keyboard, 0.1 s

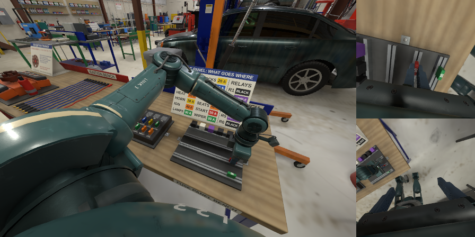R 395 45 44, 0 100 0, 73 0 -68, 110. L 222 439 267, 0 100 0, -42 0 -91, 8. Base. Head 43 40. Camera 485, 0 64 77, 100 0 0

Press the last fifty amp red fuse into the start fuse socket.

L> r1 x8
